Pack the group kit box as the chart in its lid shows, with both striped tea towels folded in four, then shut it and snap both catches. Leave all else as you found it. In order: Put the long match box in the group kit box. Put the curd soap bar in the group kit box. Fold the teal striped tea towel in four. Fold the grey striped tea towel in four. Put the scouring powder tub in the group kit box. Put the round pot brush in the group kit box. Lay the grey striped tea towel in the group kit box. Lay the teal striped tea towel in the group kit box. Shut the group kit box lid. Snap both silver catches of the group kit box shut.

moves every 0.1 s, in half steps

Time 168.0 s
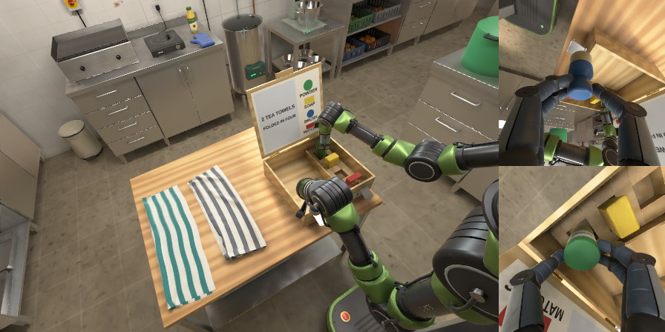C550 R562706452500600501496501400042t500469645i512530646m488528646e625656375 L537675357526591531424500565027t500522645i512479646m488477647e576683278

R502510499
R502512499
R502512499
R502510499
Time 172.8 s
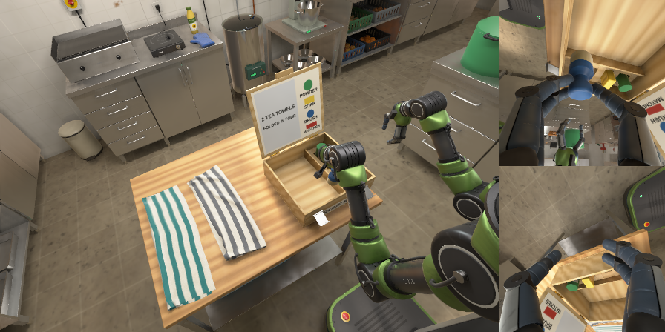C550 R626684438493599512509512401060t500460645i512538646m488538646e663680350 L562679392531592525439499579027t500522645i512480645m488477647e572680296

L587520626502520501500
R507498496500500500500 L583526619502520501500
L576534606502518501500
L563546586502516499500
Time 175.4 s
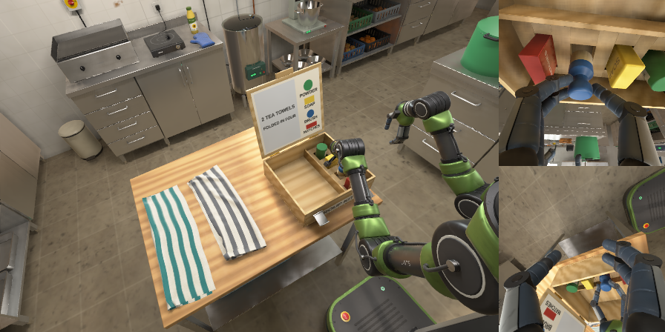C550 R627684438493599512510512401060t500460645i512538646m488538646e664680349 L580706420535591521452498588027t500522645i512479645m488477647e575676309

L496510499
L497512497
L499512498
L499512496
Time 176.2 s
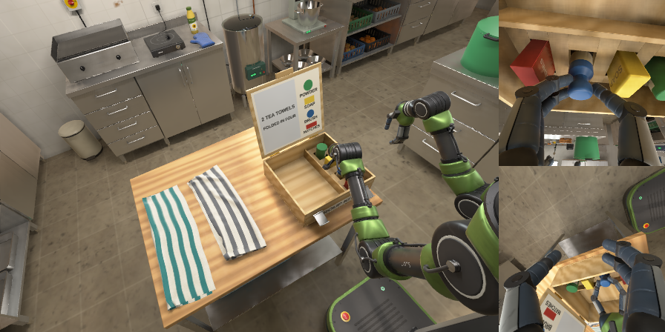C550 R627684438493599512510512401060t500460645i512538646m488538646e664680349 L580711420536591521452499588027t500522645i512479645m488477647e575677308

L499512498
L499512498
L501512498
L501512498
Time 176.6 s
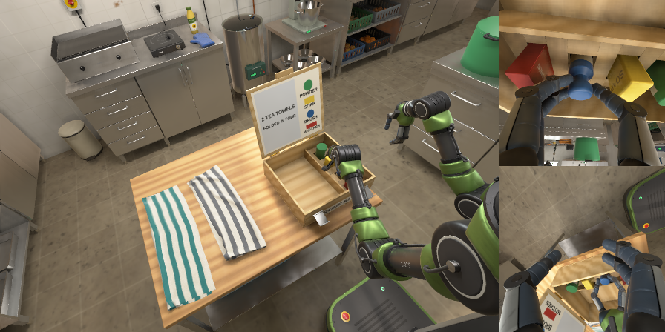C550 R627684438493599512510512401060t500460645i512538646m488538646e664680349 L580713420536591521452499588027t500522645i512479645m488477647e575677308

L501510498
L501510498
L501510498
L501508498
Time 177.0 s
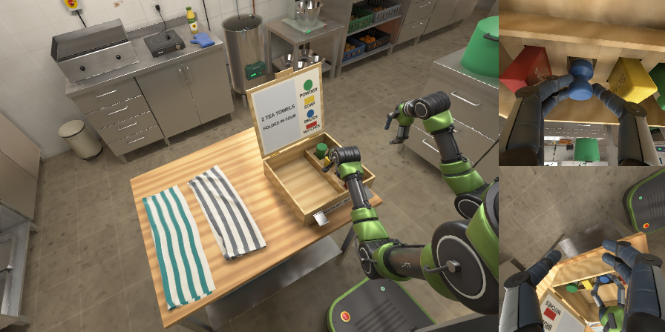C550 R627684438493599512510512401060t500460645i512538646m488538646e664680349 L580715420536591521452499588027t500522645i512479645m488477647e575677307

hold
hold
L501498498
hold
hold
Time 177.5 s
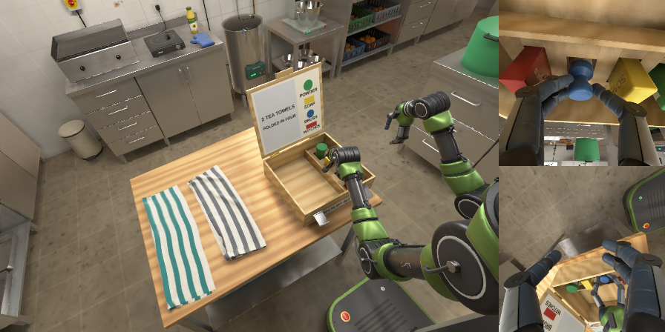C550 R627684438493599512510512401060t500460645i512538646m488538646e664680349 L580715420536591521452499588027t500522645i512480645m488477647e575677307

hold
Lt500492498i500505499
Lt500497499i500502499m500504499
Lt500501500i500499500m500499500
Lt500502500i500498500m500498500
Lt500503500i500497500m500497500
Lt500504500i500496500m500496500
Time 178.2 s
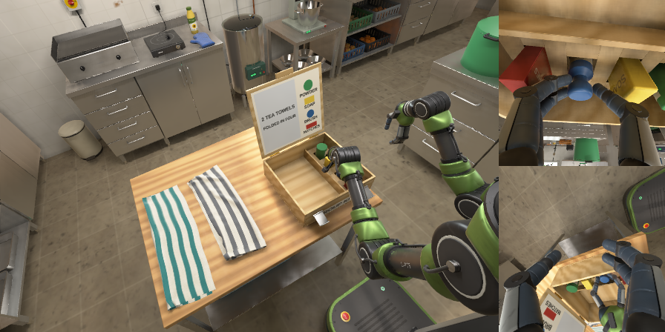C550 R627684438493599512510512401060t500460645i512538646m488538646e664680349 L580715420536591521452499588033t500525645i512477645m488474647e575677307

Lt500507500i500493501m500495500
Li500493501
hold
Li500498500
hold
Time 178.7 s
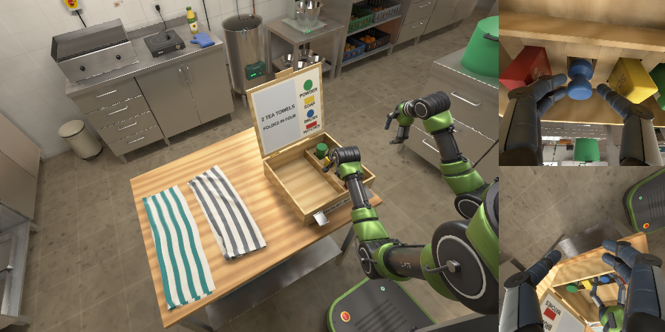C550 R627684438493599512510512401060t500460645i512538646m488538646e664680349 L580715420536591521452499588045t500531645i512470646m488470647e575677307

L501494498
L501490498
L501474496
L499456496
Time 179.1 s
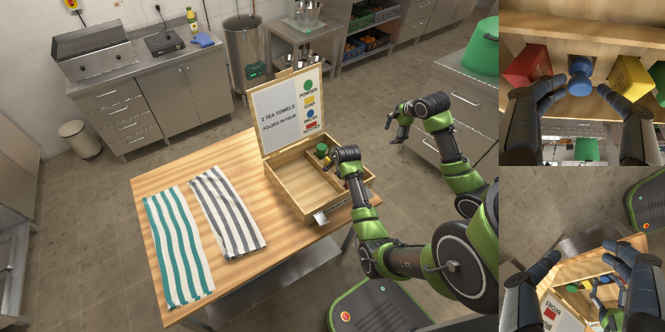C550 R627684438493599512510512401060t500460645i512538646m488538646e664680349 L580713420536591521452499588045t500531645i512470646m488470647e575677307

L495436495
L491422493499500502500
L480420484499498504500
R499498498 L466424474498496506500
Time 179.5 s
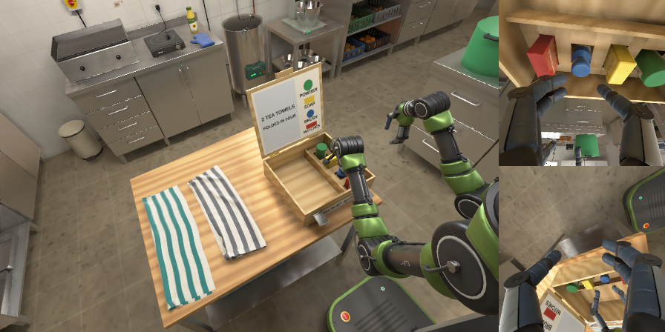C550 R627684438493599512510512401060t500460645i512538646m488538646e664680349 L578700419535591521452498588045t500531645i512470646m488470647e575676309

R491498493500498500500 L447434458497494510500
R481498486500496500500 L430444447496492513500
R461498477500492500500 L414454435496490515500
R441498465502490501500 L406462428495488517500
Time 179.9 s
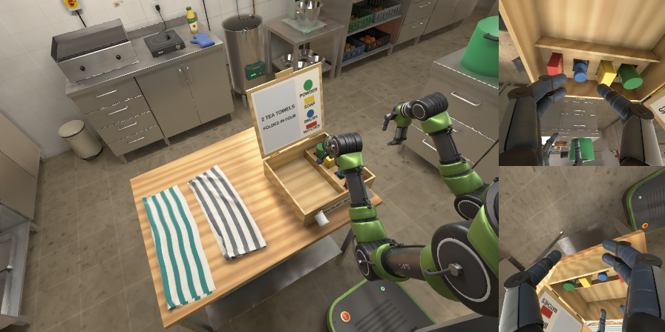C550 R623684435493599512512512402060t500460645i512538646m488538646e664680349 L566691410527594521448496585045t500531645i512470646m488470647e573677307

R417498454502486501500 L398470426495488517500
R401498445502484501500 L396474425495488519500
R389498438500480500500 L395478423495488519500
R383498436500480500500 L397480423495488519500
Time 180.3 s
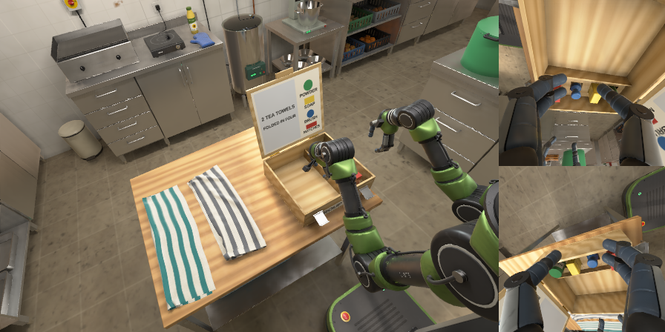C550 R606684426492599512522513403060t500460645i512538646m488538646e660680347 L547687397515597520442492581045t500531645i512470646m488470647e571679301

R381498434499480502500 L404482428495488519500
R381498436499480502500 L416484437493490517500
R383498436499480502500 L435488451494492513500
R383498436499478502500 L453492466497494510500
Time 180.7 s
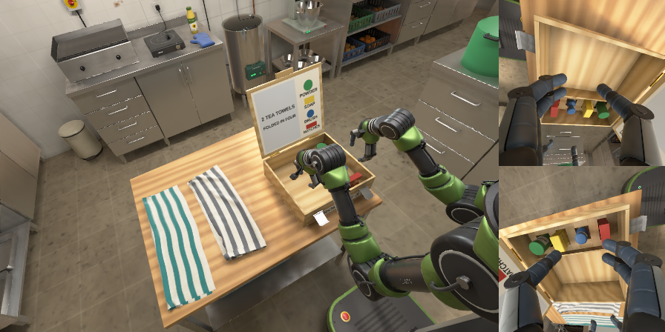C550 R586684415490599511533513407060t500460645i512538646m488538646e654679347 L533684387505598518438489578045t500531645i512470646m488470647e569680297

R383498436499478502500 L474496480498496506500
R383498436499478502500
R392498441499482502500 L497498495
R403498446499484502500
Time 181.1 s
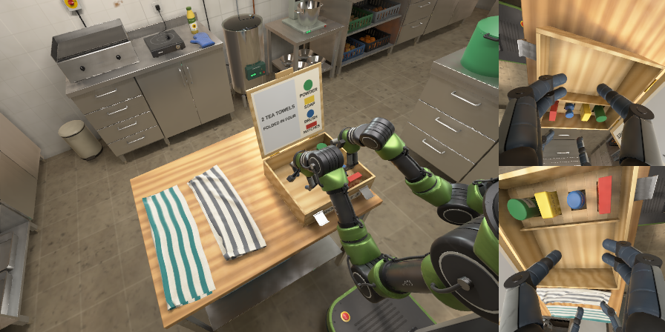C550 R566684405489599509544513411060t500460645i512538646m488538646e645677347 L531684385503598518438488577045t500531645i512470646m488470647e569680296

R427498457501486502500
R448498469501490502500
R472500482 L504498499
hold
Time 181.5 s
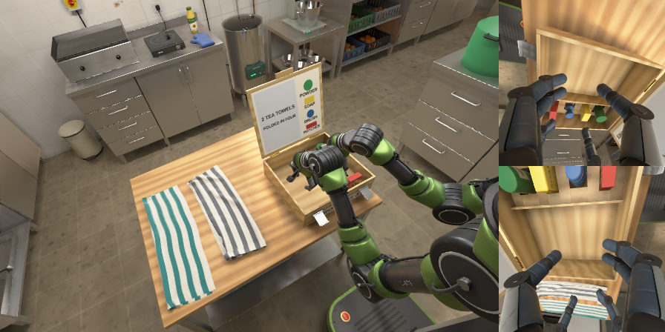C550 R557684400488599509549514414060t500460645i512538646m488538646e640675347 L531684385503598518438488577045t500531645i512470646m488470647e569680296

hold
hold
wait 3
R504498499
hold
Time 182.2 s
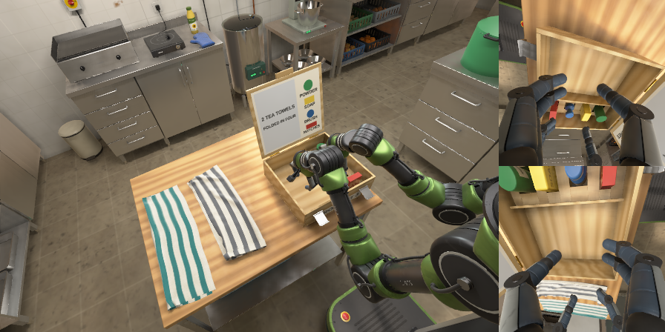C550 R557684400487599509549514414060t500460645i512538646m488538646e640675347 L531684385503598518438488577045t500531645i512470646m488470647e569680296

hold
hold
hold
B500504500
B501513499
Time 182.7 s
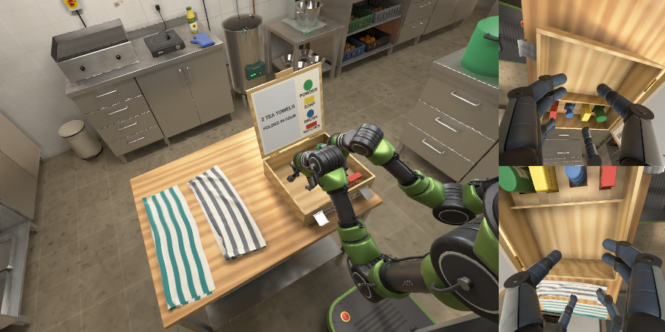C550 R557684400487599509549514414060t500460645i512538646m488538646e639675347 L531684385503598517438488577045t500531645i512470646m488470647e568680296

B502524499
R495500496 B503535498
B504544498
B505552497
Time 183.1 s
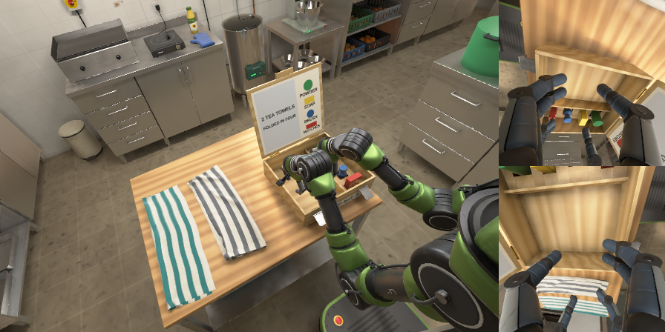C550 R545684395487599509549514414060t500460645i512538646m488538646e627675341 L519684380503598517438488578045t500531645i512470646m488470647e556680291

B506558497
B506562497
B506563497
B505563496
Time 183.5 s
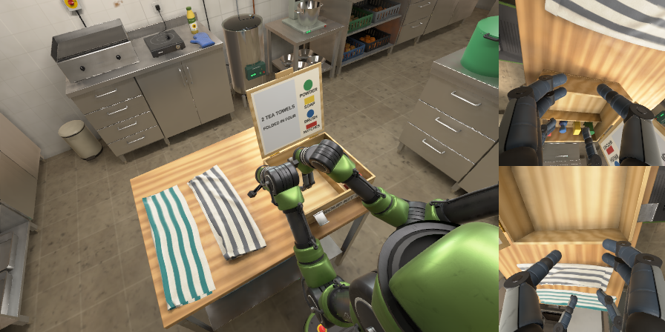C550 R522684385487599509548514413060t500460645i512538646m488538646e605675331 L496684370503598517439488578045t500531645i512470646m488470647e533680281

B505561496
B505556497
B505550498
B504542498
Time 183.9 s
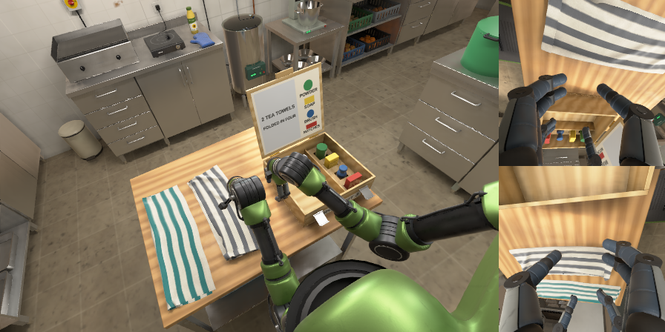C550 R501684375488599509547514413060t500460645i512538646m488538646e583675321 L474684361504598518439488579045t500531645i512470646m488470647e511680272

B503532498
B502522499
B501511500
hold
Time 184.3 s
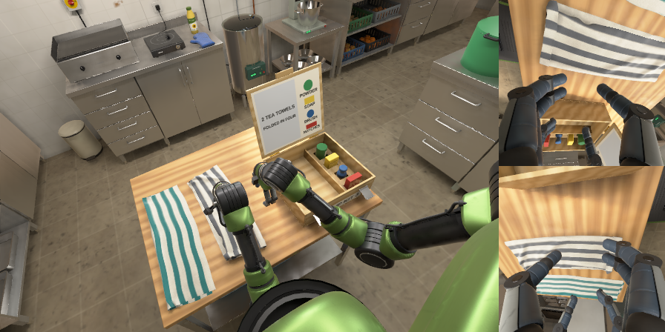C550 R492684372488599509547514413060t500460645i512538646m488538646e574675317 L465684358504598518440488579045t500531645i512470646m488470647e501680268

hold
hold
R499498498
hold
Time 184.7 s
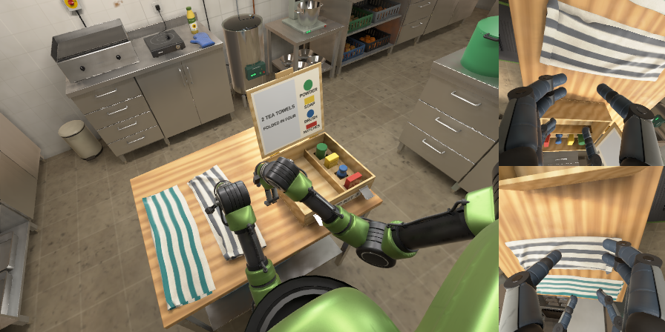C550 R493684372487599509547514413060t500460645i512538646m488538646e574675317 L467684358503598517440488579045t500531645i512470646m488470647e502680268

hold
hold
hold
hold
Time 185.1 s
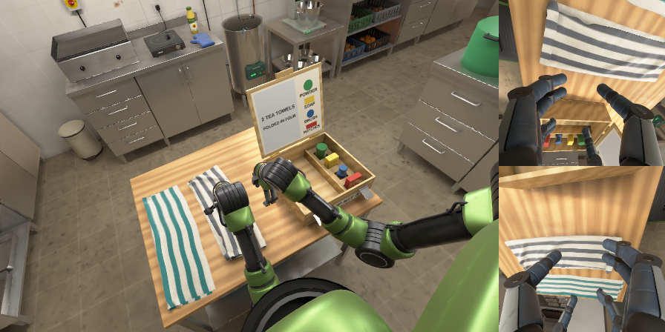C550 R492684372488599509547514413060t500460645i512538646m488538646e574675317 L466684358504598517440488579045t500531645i512470646m488470647e501680268

R495504505 L495504503t500506500i500494500m500494499
R485512510498500499500 L485512510498498499500t500508500i500492500m500492499
R467526520496500499500 L467526520497496497500m500493500
R453538528495498496500 L452538530495494495500
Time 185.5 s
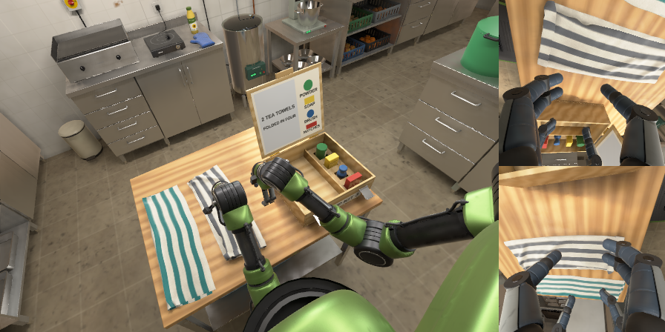C550 R490686374488599508547513413060t500460645i512538646m488538646e572674318 L464686359504599516439489578058t500538645i512463646m488463646e501679269

R437550539495498496500 L437550539495494495500
R427558546493498496500 L427558544493492494500
R423564551492498498500 L423562547493492494500
R421564553492498498500 L422564549493492494500
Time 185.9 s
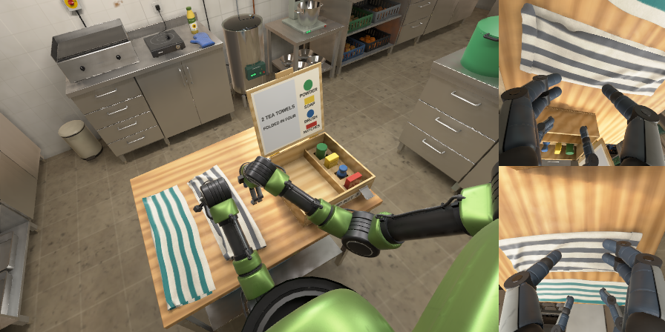C550 R478696381491600504548508413060t500460645i512538646m488538646e564668324 L452696367508599513435495576060t500539645i512462646m488462647e495677276

R421564553492498498500 L422564549493492494500
R421562551492498498500 L422562549495492495500
R429558547494498498500 L427558544495492495500
R437550540494500498500 L437550539495494496500
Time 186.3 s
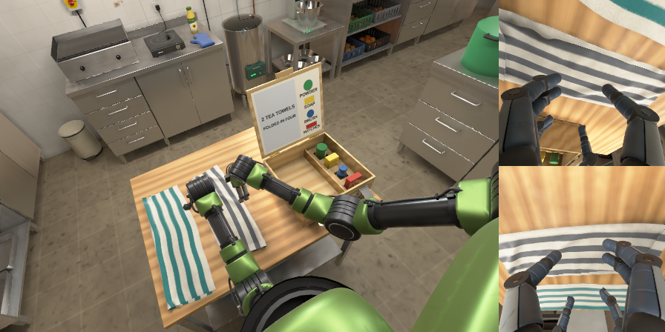C550 R464707390494600499549502413060t500460645i512538646m488538646e552657332 L438707375512599509432501573060t500539645i512462646m488462647e487672285

R452538530496500499500 L453536528496494499500
R469524521 L467524520498496499500
R487512509
hold
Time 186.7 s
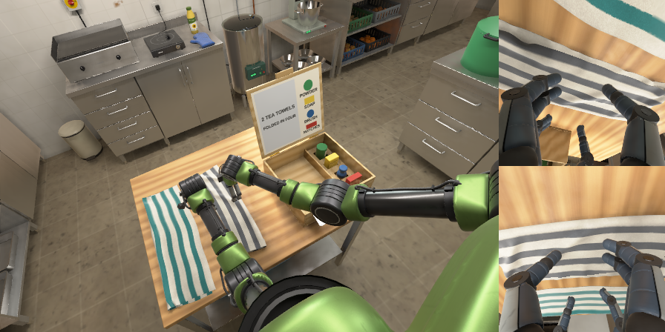C550 R457713394495600496549500413060t500460645i512538646m488538646e544647337 L431713379513599507430504571060t500539645i512462646m488462647e483668290

R502498499
L502498499
hold
R502500499 L502502499
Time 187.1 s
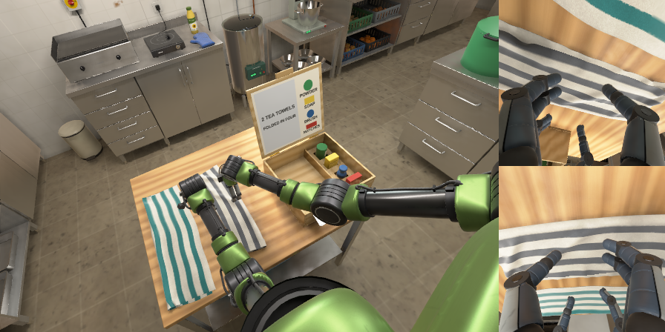C550 R457713394494600497549500413060t500460645i512538646m488538646e544647337 L431713379513599507430504571060t500539645i512462646m488462647e483668290

R505508495 L507508496
R511518491 L513520491
R516534486 L518534486
R519544483 L519546484
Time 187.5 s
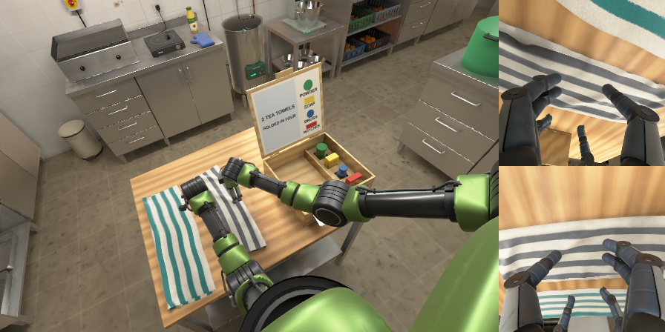C550 R458716393494600497549500413060t500460645i512538646m488538646e544649336 L432716378513599507430504571060t500539645i512462646m488462647e484669289

R517552484 L517552484
R511550489 L513552489
R508548492 L508550494
R505544495 L507546498
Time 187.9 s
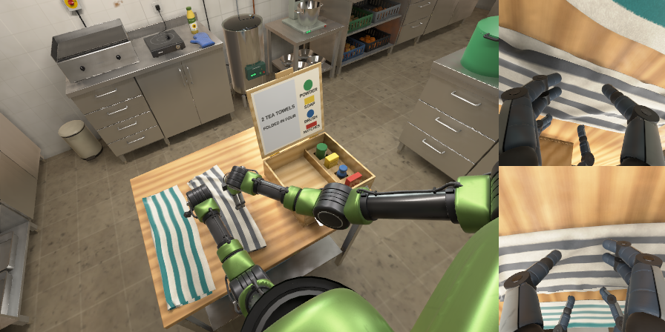C550 R460725391494600497549500413060t500460645i512538646m488538646e545650335 L434725376513599507430504571060t500539645i512462646m488462647e486671286

R502536499 L504538499
R502526499 L504528501
R502516499 L502518501
R505510497 L504514499
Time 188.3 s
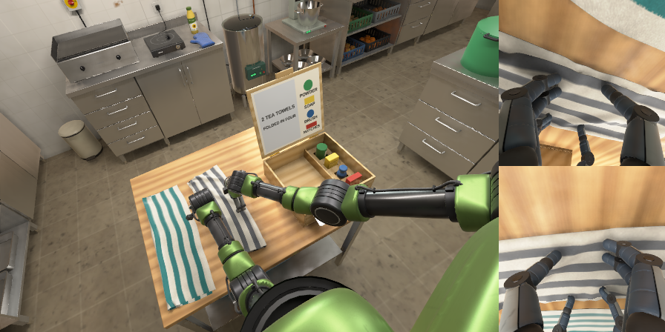C550 R460730391494600497549500413060t500460645i512538646m488538646e543647336 L434730377512599508430503571059t500538645i512462646m488462647e486671286

L505510497
Ri500500501 L502508499i500500501
R504506499 L502506499t500501501
R504504499
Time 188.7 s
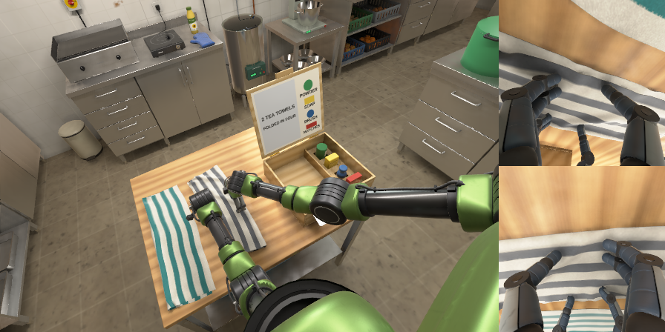C550 R460730391494600497549500413060t500461645i512538646m488538646e542646337 L434730377512599508430503571059t500538645i512462646m488462647e486670286

Lt500502501
L503506497
Ri500500501 Lt500503501
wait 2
Rt500505500i500495500m500495500 Lt500495500i500505500m500505500
L503504497
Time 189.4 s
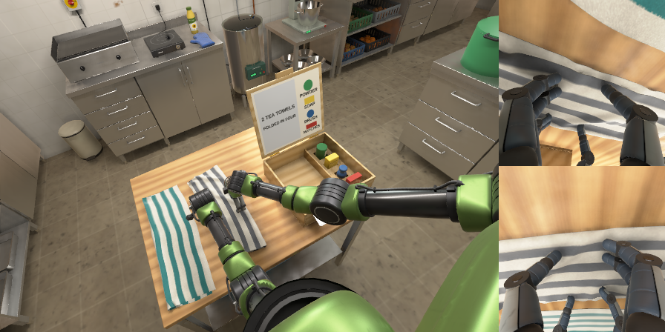C550 R460730391494600497549500413059t500461645i512538646m488537646e542646337 L434730377512599508430503571058t500538646i512462647m488463647e486671286

R504504499t500505500m500495500 Lt500495500i500505500m500505500
Rt500505500m500495500 Lt500495500i500505500m500505500
Rt500505500i500495500m500495500 Lt500495500i500505500m500505500
Rt500505500i500500501m500495500 Lt500495500i500505500m500505500
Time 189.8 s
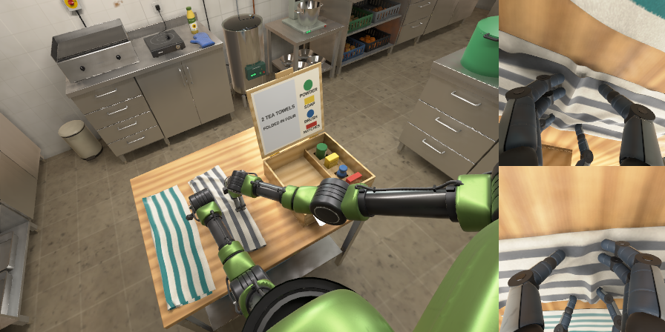C550 R460730391494600497549500413049t500467645i512536646m488531646e543646337 L434730377512599508430503571048t500533646i512467647m488469647e486671286

R505502497t500505500m500495500 Lt500495500i500505500m500505500
Rt500505500m500495500 Lt500495500i500505500m500506500
Rt500505500m500495500 Lt500495500i500505500m500505500
Rt500505500m500496500 Lt500495500i500505500m500506500
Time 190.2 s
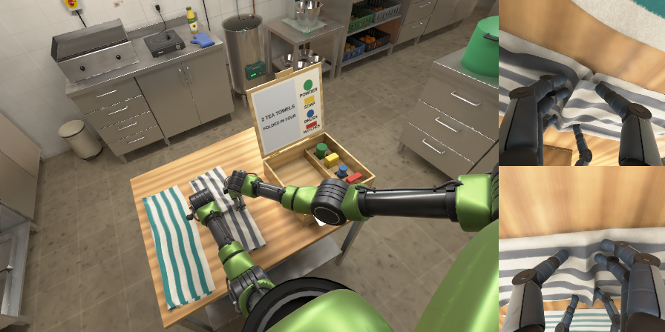C550 R460730391494600497549500413041t500472645i512535646m488525646e543646337 L434730377512599508430503571039t500528646i512471647m488474647e486671286

R505504497t500505500m500496500 Lt500495500i500505500m500506500
Rt500505500m500495500 Lt500495500i500505500m500506500
Rt500505500 Lt500495500i500505500m500506500
Rt500505500m500495500 Lt500495500i500505500m500507499
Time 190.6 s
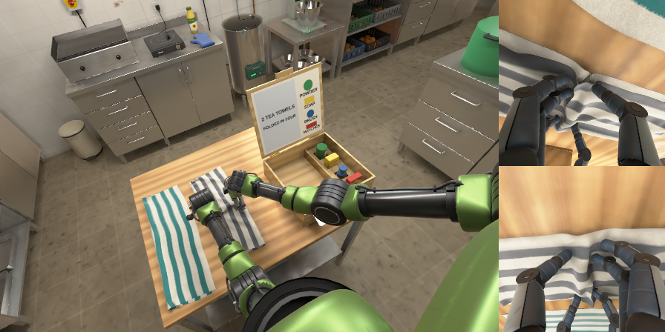C550 R459730391494600497549500413033t500477645i512535646m488520646e543646337 L434730377513599508430503571029t500523646i512475647m488480647e486671286

Rt500505500m500495500 Lt500495500i500505500m500507499
Rt500505500m500495500 Lt500495500i500505500m500507499
Rt500505500m500495500 Lt500495500i500505500m500506500
Rt500505500m500494500 Lt500495500i500505500m500506500
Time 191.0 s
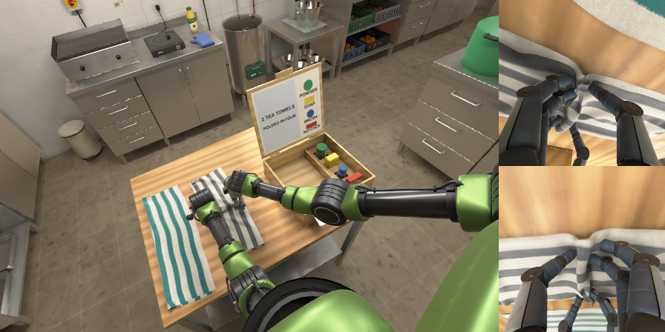C550 R459730391494600497549500413025t500483645i512535646m488517647e543646337 L434730377513599508430503571018t500517646i512479647m488485647e486671286

R506504500t500505500m500494500 Lt500495500i500505500m500506500
Rt500505500m500494499 L501506498t500495500i500505500m500507499
Rt500505500m500493499 Lt500495500i500505500m500508499
Rt500505500m500493499 L501504498t500494500i500506500m500508499
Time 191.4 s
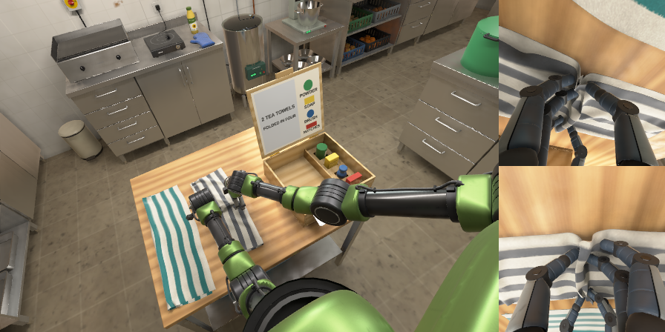C550 R459730391494600497549500413018t500489646i512534646m488513647e543646337 L434730377513599508430503571012t500514646i512482647m488488648e485670286

Rt500505500m500493499 Lt500499499m500504498
Rt500506500m500493499 Lt500494498i500505499m500508497
Rt500506500m500498499 Lt500488495i500509497m500513495
Rt500504499 Lt500482492i500513495m500517493
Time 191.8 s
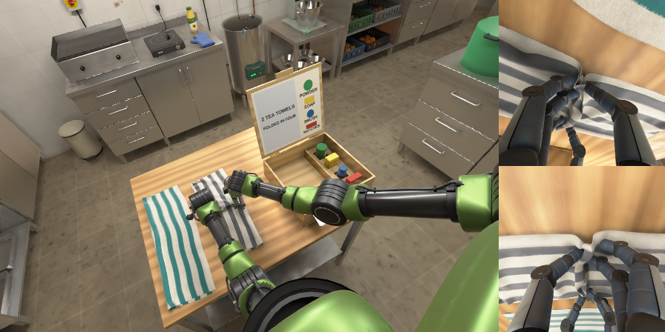C550 R459730391494600497549500413013t500493646i512535647m488511648e543646337 L434729377513599507430504571006t500510645i512484647m488491648e485670286

Rt500507496i500494499m500491497 Lt500484492i500514495m500516493
Rt500512493i500489498m500486495 Li500512495
Rt500516491i500486497m500482493
hold
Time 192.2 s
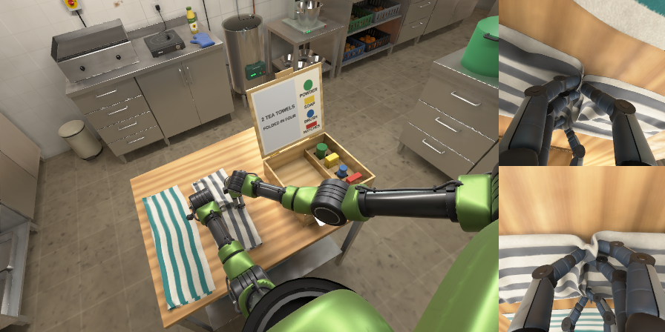C550 R459730391494600497549500413004t500497644i512526645m488511647e543647337 L434730377513599508430504571000t500506643i512489645m488492647e486671286

Ri500494499 L501504498
hold
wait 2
R507498498 L501498496
R507490498 L501490496
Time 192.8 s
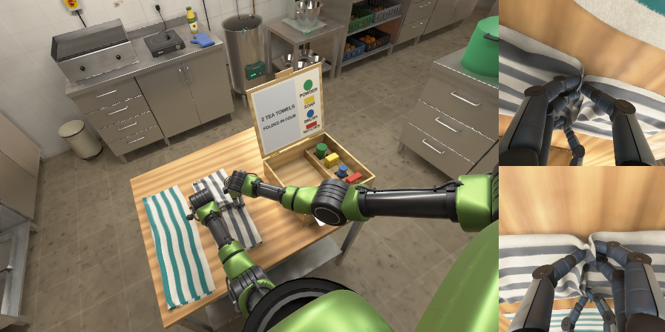C550 R459730391494600497549500413002t500498644i512523645m488511647e543647336 L434730377513599508430504571000t500506643i512489645m488492647e486671286

R509476498 L499474496
R509458498 L499456496i500508497
R509440498i500497499m500482493 L500438494
R509424496 L500424494501500502500
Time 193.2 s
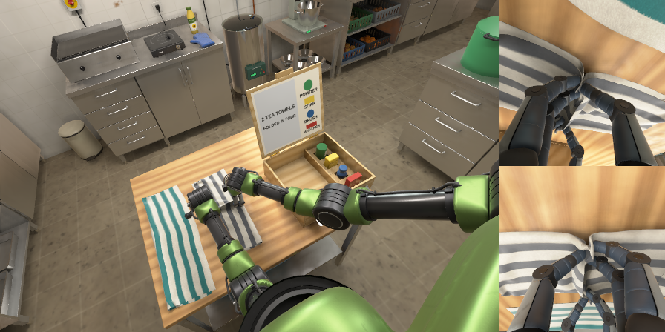C550 R460724391494600497549500413001t500498644i512522644m488511648e546651335 L434724376513599508430504571000t500506643i512490645m488492647e486671286

R510412494504498501500t500513493 L500410492503500503500
R510402494506498502500 L500400492505500504500
R510392493510500503500 L503390490509500505500
R511384491511500505500 L504382487510500507500
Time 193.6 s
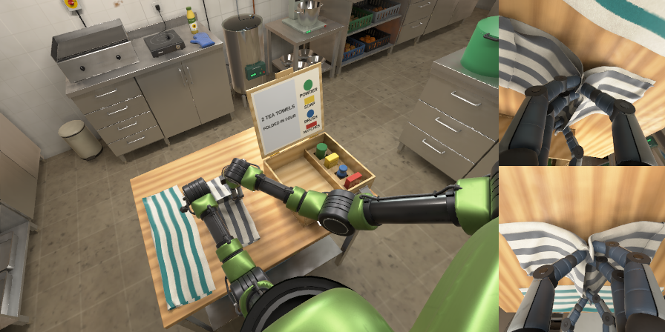C550 R460708390492600500550504413000t500499643i512521644m488511648e549655332 L434709375511599511430500571000t500506643i512490645m488492648e486671285

R513380489513500506500 L506378485512500508500
R513378489513500506500t500513494 L506376485512500508500
R513378489513500506500 L508376486510500507500
R513378489513500506500m500481492 L508376488510500507500
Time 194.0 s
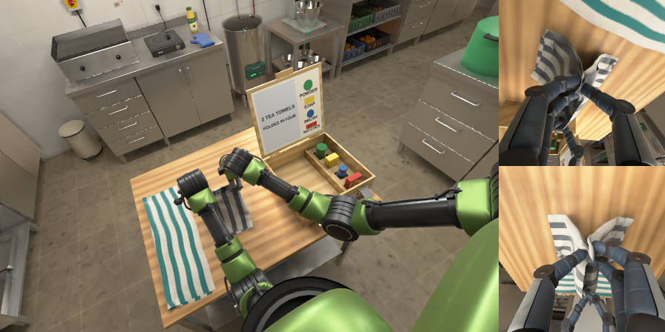C550 R461688388488599507549512414000t500499644i512521644m488511648e551658329 L436688374507598518430492571000t500506643i512490645m488492648e486672285

R517378492513500506500t500513493i500497500 L510376488512500508500t500489495
R522380496513500506500m500480492 L515376492512500510500
R529380500513500506500t500513493 L526380497512502510500
R538382506513500506500i500497499 L534382503512502510500
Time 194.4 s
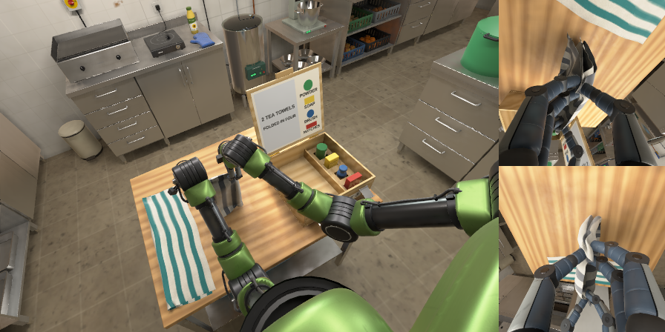C550 R464668387484598515549521415000t500499644i512521645m488511649e550657329 L438668373502597525431483571000t500506643i512490645m488492648e485670288

R549386512513500506500t500514493m500479491 L543384510512504510500
R555390518510502507500i500497499 L550388514512504510500
R561396521510502507500 L557394518509504511500
R566402525510502507500 L562402522509504511500
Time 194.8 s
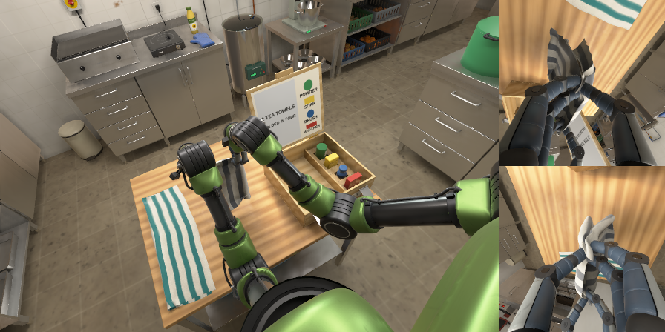C550 R471649390480596521547529417000t500500644i512520645m488512649e550656331 L445649375498595532434475571000t500506643i512490645m488492648e485666295

R578420532507504506500i500496499 L575418529507506510500
R591438540505508505500 L587438537504508507500
R605460548500510506500 L599460546502508507500
R614476555496512505500 L610476553500508506500
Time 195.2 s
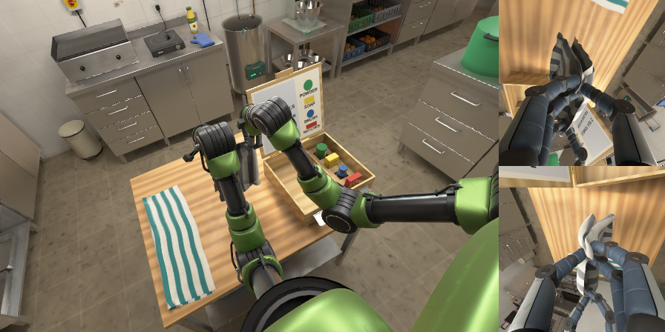C550 R485638396477594525543533416000t500500644i512520644m488512649e553656336 L459638381494594535438469572000t500506643i512490645m488492648e490662303

R621488559494514507500 L617486558498510508500
R624492562494514507500 L621490559498510508500
R624494562494516507500 L621492559498510508500
R623494559494516507500 L619494558498510506500
